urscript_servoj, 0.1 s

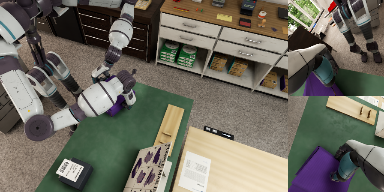R joints 63 34 -62 102 66 -101 77, 558 -56 927, -66 21 -73, 69 -23 -69, 60, tips 22 18 153, 30 99 155, 5 99 155. L joints 82 45 -101 124 94 -52 -76, 374 15 899, 16 -15 -98, 78 62 3, 0, tips 29 -54 100, 26 -60 154, 8 -54 93. Torso joints 547. Base. Camera 903 -651 1879, -19 56 -81, 94 35 3
servoj([1.0925, 0.5871, -1.0740, 1.7809, 1.1493, -1.7707, 1.3402]) # right
rq_move(126) # right
set_thumb([0.022, 0.018, 0.153]) # right
set_index([0.030, 0.099, 0.155]) # right
set_middle([0.005, 0.099, 0.155]) # right
servoj([1.4375, 0.7874, -1.7705, 2.1695, 1.6451, -0.9138, -1.3190]) # left
rq_move(255) # left
set_thumb([0.029, -0.054, 0.100]) # left
set_index([0.026, -0.060, 0.154]) # left
set_middle([0.008, -0.054, 0.093]) # left
set_torso([0.547])
set_base([0.000, 0.000, 0.0000])

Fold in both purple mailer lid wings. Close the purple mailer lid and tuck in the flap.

servoj([1.0973, 0.5844, -1.0770, 1.7735, 1.1502, -1.7704, 1.3201]) # right
set_index([0.030, 0.098, 0.155]) # right
servoj([1.4376, 0.7932, -1.7669, 2.1738, 1.6717, -0.9212, -1.2698]) # left
set_thumb([0.029, -0.055, 0.100]) # left
set_index([0.026, -0.059, 0.154]) # left
set_middle([0.008, -0.055, 0.093]) # left
